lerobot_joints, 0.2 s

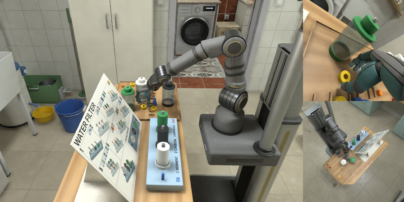R joints -39 6 -46 122 -34 25 58, 472 -85 42, 0 0 -100, 80 -60 -1, 40, tips 13 13 104, 20 66 105, 5 66 106. Torso joints 458. Base. Camera 408 883 684, 2 -84 -55, -100 -2 0
{"j1.pos": -39.2, "j2.pos": 5.7, "j3.pos": -46.4, "j4.pos": 122.5, "j5.pos": -34.0, "j6.pos": 25.2, "j7.pos": 58.2, "grip.pos": 50, "thumb_x.pos": 12.8, "thumb_y.pos": 12.9, "thumb_z.pos": 104.3, "index_x.pos": 20.0, "index_y.pos": 65.8, "index_z.pos": 105.1, "middle_x.pos": 5.3, "middle_y.pos": 65.5, "middle_z.pos": 105.6, "t1.pos": 458.3, "forward.pos": 0.0, "left.pos": 0.0, "turn_left.pos": 0.0}

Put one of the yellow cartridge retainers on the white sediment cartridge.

{"j1.pos": -38.6, "j2.pos": 7.9, "j3.pos": -46.4, "j4.pos": 123.4, "j5.pos": -33.6, "j6.pos": 22.4, "j7.pos": 58.9, "grip.pos": 50, "thumb_x.pos": 13.0, "thumb_y.pos": 13.0, "thumb_z.pos": 104.3, "index_x.pos": 20.0, "index_y.pos": 66.0, "index_z.pos": 105.1, "middle_x.pos": 5.2, "middle_y.pos": 65.7, "middle_z.pos": 105.6, "t1.pos": 458.3, "forward.pos": 0.0, "left.pos": -0.1, "turn_left.pos": 0.0}
